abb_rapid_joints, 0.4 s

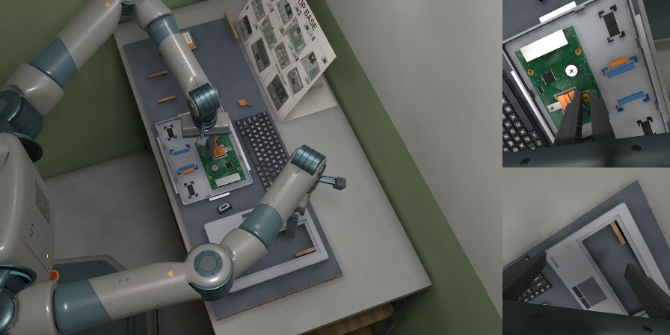R joints 90 -3 -91 47 -90 89 -104, 746 51 971, 0 0 -100, -45 -89 0, 128. L joints 104 52 -122 118 88 -68 153, 521 300 897, -1 0 -100, -100 1 1, 12. Torso joints 721. Base. Camera 525 -632 2510, 6 47 -88, 99 -11 1
T_ROB_R: MoveAbsJ [90.0,-2.7,-90.9,46.8,-89.5,88.9,-103.8], vmax, fine, tool0;
T_ROB_R: g_MoveTo 128.0;
T_ROB_L: MoveAbsJ [104.1,52.2,-122.4,117.9,87.9,-67.6,152.8], vmax, fine, tool0;
T_ROB_L: g_MoveTo 12.1;
Set_torso [721.4];
Set_base [0.0,0.0,0.0];

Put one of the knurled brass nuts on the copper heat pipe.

T_ROB_R: MoveAbsJ [90.0,-2.8,-90.9,46.6,-89.5,88.9,-104.0], vmax, fine, tool0;
T_ROB_L: MoveAbsJ [103.1,52.0,-122.6,117.6,86.7,-66.9,153.3], vmax, fine, tool0;
T_ROB_L: g_MoveTo 0.0;
Set_base [0.0,0.1,0.0];
